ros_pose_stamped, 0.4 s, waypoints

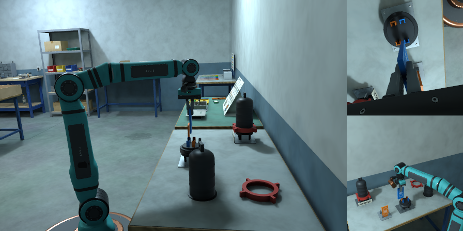R 561 103 238, 1 1 -100, -98 19 0, 7. Camera 412 -1290 569, 5 97 -24, 100 -6 -4
pose: {position: {x: 0.5605, y: 0.1031, z: 0.2383}, orientation: {x: -0.637, y: 0.771, z: 0.002, w: 0.005}}
gripper: {position: 0.0072}

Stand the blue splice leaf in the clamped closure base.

pose: {position: {x: 0.5422, y: 0.0560, z: 0.2434}, orientation: {x: -0.637, y: 0.771, z: -0.001, w: 0.002}}
gripper: {position: 0.0002}
